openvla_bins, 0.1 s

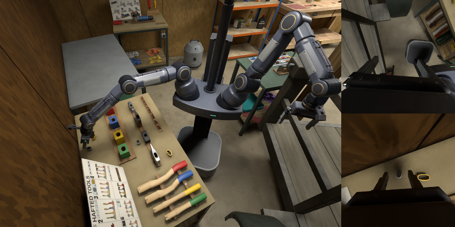R -563 194 1088, -39 67 63, -20 -73 66, 55. L 596 50 797, 1 67 75, -95 -23 21, 110. Base. Camera 1746, -1 -67 -74

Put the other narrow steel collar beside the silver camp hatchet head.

128 133 133 128 128 128 104 128 128 128 128 128 128 255 128 128 128
